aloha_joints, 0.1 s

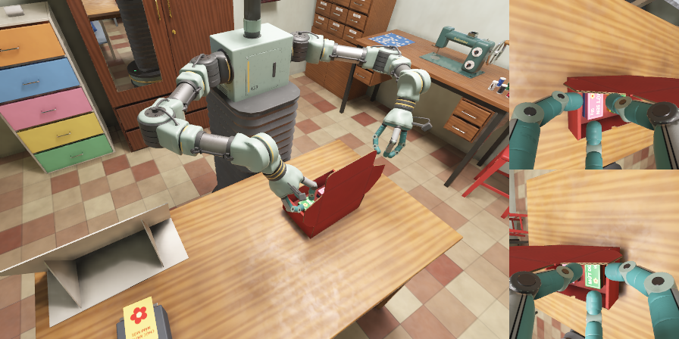R joints 95 49 -94 91 -92 68 -37, 596 -193 253, 27 50 -82, -48 -67 -57, 29, tips 0 -23 147, 19 11 147, -20 11 147. L joints 84 48 -77 92 -105 78 -35, 594 182 253, 27 -50 -83, 49 -67 56, 30, tips 0 23 147, 20 -11 147, -20 -12 147. Torso joints 383. Base. Camera 926 -585 876, -58 39 -71, 55 83 1
[1.472, 0.835, -1.337, 1.614, -1.832, 1.370, -0.608, 0.21, 0.000, 0.023, 0.147, 0.020, -0.011, 0.147, -0.020, -0.012, 0.147, 1.662, 0.863, -1.639, 1.593, -1.600, 1.178, -0.639, 0.21, 0.000, -0.023, 0.147, 0.019, 0.011, 0.147, -0.020, 0.011, 0.147, 0.383, 0.000, 0.000, 0.000]

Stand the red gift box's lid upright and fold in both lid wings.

[1.498, 0.763, -1.363, 1.462, -1.781, 1.443, -0.738, 0.21, 0.000, 0.022, 0.147, 0.020, -0.011, 0.147, -0.020, -0.012, 0.147, 1.661, 0.798, -1.645, 1.457, -1.539, 1.265, -0.721, 0.21, 0.000, -0.022, 0.146, 0.020, 0.011, 0.147, -0.020, 0.012, 0.147, 0.383, 0.000, 0.000, 0.000]
